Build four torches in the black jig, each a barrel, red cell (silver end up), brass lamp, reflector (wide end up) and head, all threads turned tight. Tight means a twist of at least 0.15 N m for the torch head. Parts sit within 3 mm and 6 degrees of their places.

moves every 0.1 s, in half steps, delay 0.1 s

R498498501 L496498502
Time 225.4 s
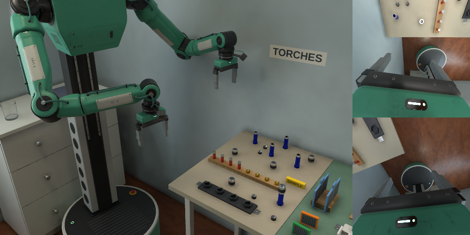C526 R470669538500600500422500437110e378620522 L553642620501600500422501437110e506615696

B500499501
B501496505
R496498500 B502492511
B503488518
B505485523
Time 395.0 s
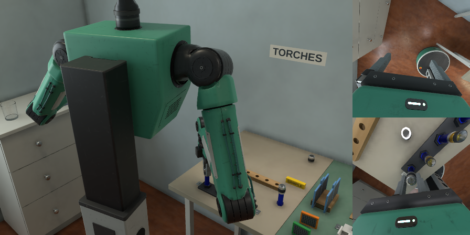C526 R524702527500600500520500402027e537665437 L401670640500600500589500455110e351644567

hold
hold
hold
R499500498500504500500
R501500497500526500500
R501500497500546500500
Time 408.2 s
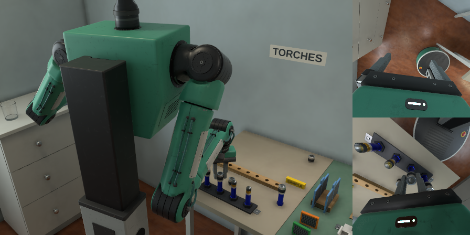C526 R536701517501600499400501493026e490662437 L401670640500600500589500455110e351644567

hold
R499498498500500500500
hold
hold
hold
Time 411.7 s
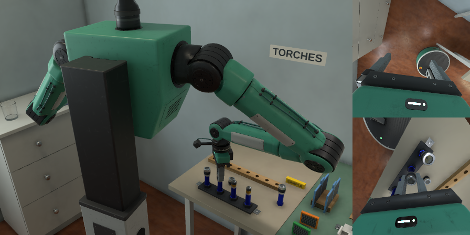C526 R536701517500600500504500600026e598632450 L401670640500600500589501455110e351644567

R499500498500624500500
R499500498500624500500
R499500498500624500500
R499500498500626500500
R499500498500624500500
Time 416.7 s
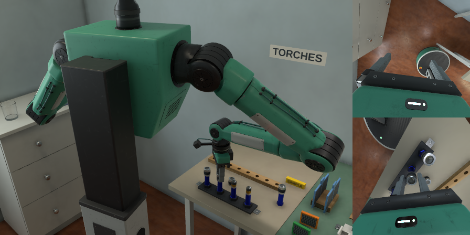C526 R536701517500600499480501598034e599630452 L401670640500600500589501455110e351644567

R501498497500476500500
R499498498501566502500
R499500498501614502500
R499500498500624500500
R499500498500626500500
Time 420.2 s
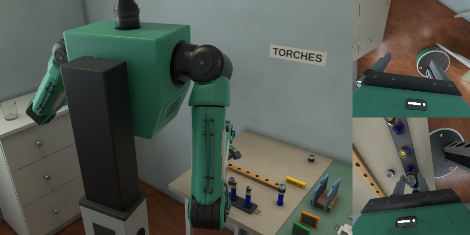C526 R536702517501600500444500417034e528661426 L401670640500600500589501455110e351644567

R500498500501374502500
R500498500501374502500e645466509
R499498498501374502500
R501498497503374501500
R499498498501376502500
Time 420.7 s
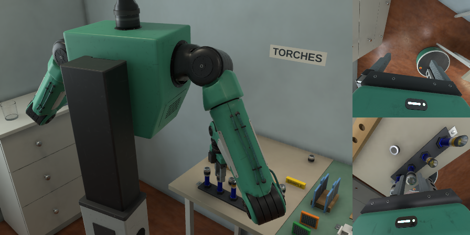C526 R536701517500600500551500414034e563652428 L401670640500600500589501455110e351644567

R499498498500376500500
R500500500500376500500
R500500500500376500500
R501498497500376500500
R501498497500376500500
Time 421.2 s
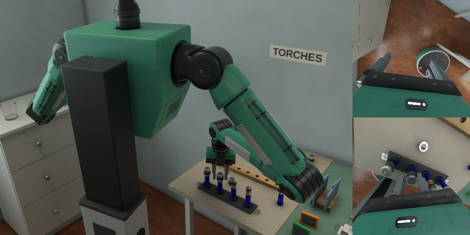C526 R536702517500600500600500509034e585641439 L401670640500600500589501455110e351644567

R499498498501376502500
R499500498501376502500
R501498497500376500500
R501498497500376500500
R499498498500376500500
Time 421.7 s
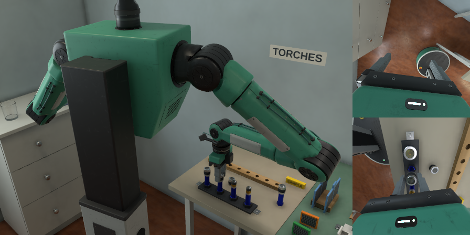C526 R536701517500600500535500594034e597632448 L401670640500600500589501455110e351644567

R499500498500376500500
R499500498500376500500
R499498498500392500487
R499498498500476500500
R499498498500566500500
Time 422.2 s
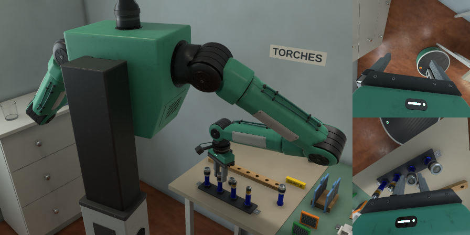C526 R536701517500600499439501580027e602627455 L401670640500600500589501455110e351644567

R499500498500616500500
R499500498500624500500
R499500498500624500500
R499500498500624500500
R499500498500626500500
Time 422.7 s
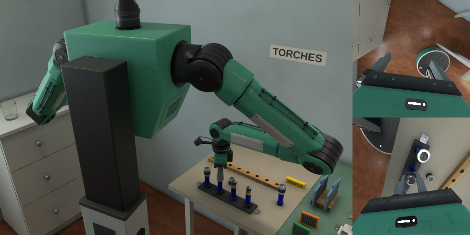C526 R536701517500600499536501593026e595634447 L401670640500600500589501455110e351644567

R499500498500624500500
R499500498500624500500
R499500498500624500500
R499500498500624500500
R499500498501624502500
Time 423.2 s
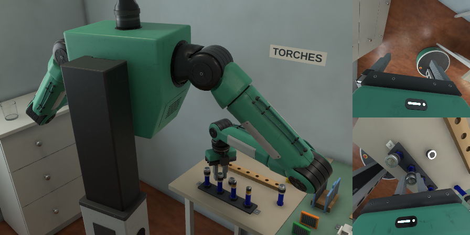C526 R536702517500600500600500508026e582643437 L401670640500600500589501455110e351644567

R499500498501624502500
R499500498500624500500
R499500498500624500500
R499500498500624500500
R499500498501624502500
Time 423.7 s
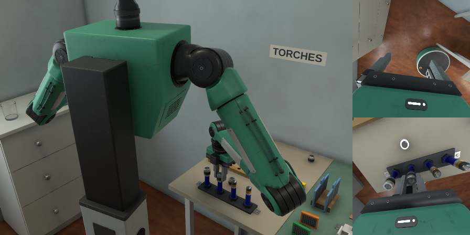C526 R536702517500600500559500420026e564651429 L401670640500600500589501455110e351644567

R499500498501624502500
R499500498500624500500
R497500499500624500500
R498500501500624500500e351522521
R500500500501624502500
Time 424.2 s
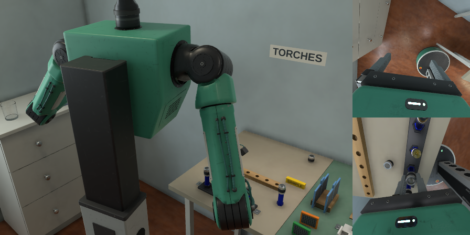C526 R536702517501600500444500417026e521661426 L401670640500600500589500455110e351644567

R500500500501624502500e352508545
R500500500500616500500
R498500501500574500500
hold
R500500500501504502500
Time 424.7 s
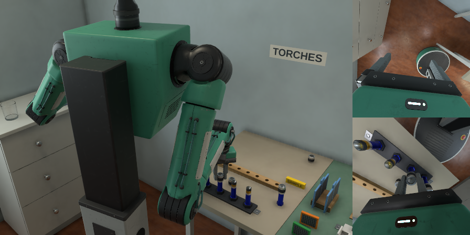C526 R536702517501600499400501490026e494662435 L400670640500600500589500455110e351644567

hold
hold
R498500501500450500510e565506473
R500500500500404500508
R504498498500384500500e645500452
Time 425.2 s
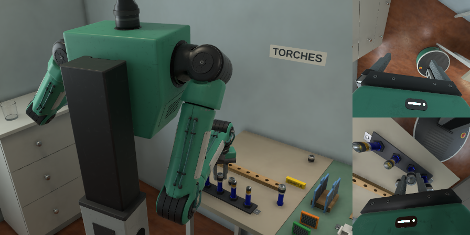C526 R535702517501600499404501471036e504662431 L400670640500600500589500455110e351644567

R502498499501382502500
R500498500501382502500e645486474
R498498501501382502500
R500498500501384502500e642474497
R500500500501384502500
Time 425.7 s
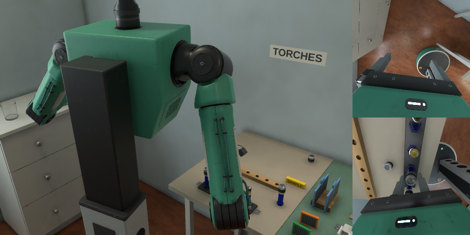C526 R536702517501600500467500406034e534660425 L401670640500600500589500455110e351644567

R501500497501384502500
R501498497501384502500
R499498498501384502500
R500498500500384500500
R500498500500386500500
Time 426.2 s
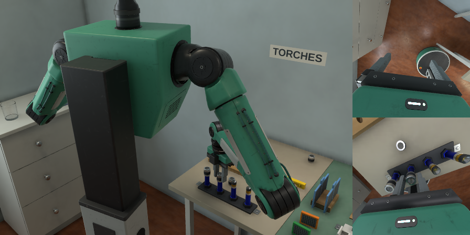C526 R536702517500600500573500432034e570649431 L401670640500600500589501455110e351644567

R501498497501384502500
R500500496501384502500
R499500498500386500500
R500498500500386500500
R499498498500384500500
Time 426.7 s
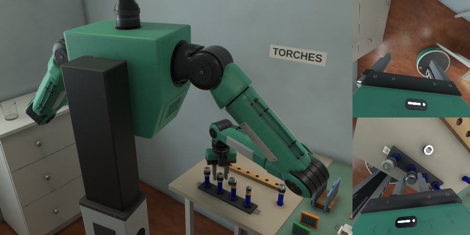C526 R536702517500600500598500519034e585641439 L401670640500600500589501455110e351644567

R501498497500384500500
R499500498500384500500
R499498498501384502500
R501498497500400500487
R499498498500478500500
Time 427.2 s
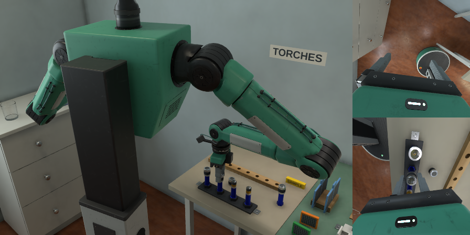C526 R536702517500600500523500597033e598632449 L401670640500600500589501455110e351644567

R499500498500562500500
R499500498501606502500
R499500498501616502500
R499500498500616500500
R497500499500614500500
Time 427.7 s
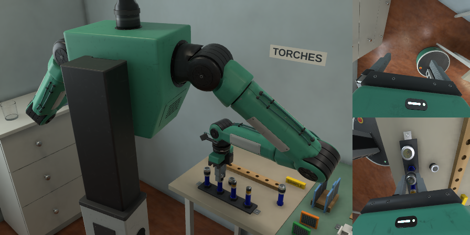C526 R536702517500600500576500565027e591637442 L401670640500600500589501455110e351644567

R499500498500614500500
R500500500500616500500
R500500500501614502500
R500500500502614499500
R499500498502614499500
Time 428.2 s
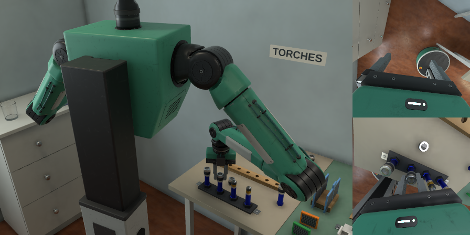C526 R536702517499600500595500468027e576646433 L401670640500600500589501455110e351644567

R499500498500614500500
R500500500501614502500
R499500498500606500500
R499500498500570500500
hold
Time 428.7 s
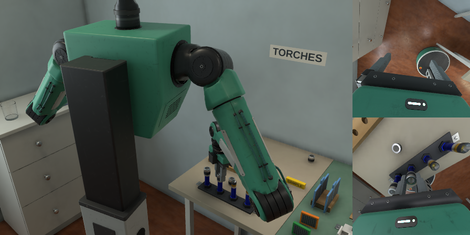C526 R536702517500600500525500403027e553655426 L401670640500600500589500455110e351644567

hold
hold
R499500498500518500500e488506498
R499500498502536499500
R499500498500544500500
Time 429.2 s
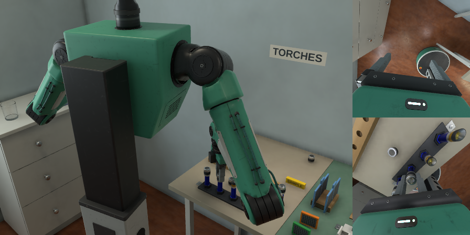C526 R536702517500600500513500401027e550656426 L401670640500600500589501455110e351644567

R501500497500544500500
R501500497500544500500
R501500497500542500500
R501500497500490500500
hold
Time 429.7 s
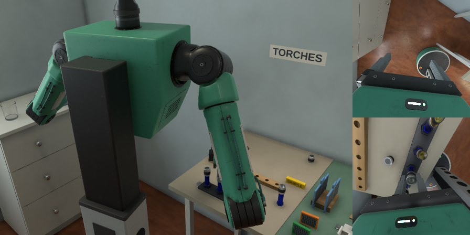C526 R536702517500600500477500403027e541658425 L401670640500600500589500455110e351644567

hold
hold
hold
R499500498500526500500
R499500498500548500500
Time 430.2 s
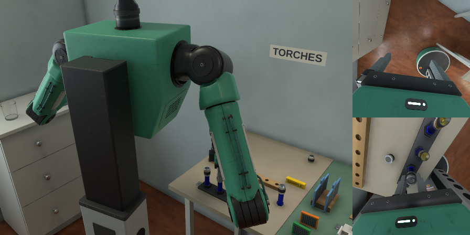C526 R536702517500600500488500401027e541658425 L401670640500600500589500455110e351644567

R499500498500538500500e459508500
hold
R501500497500504500500
hold
R501500497500504500500
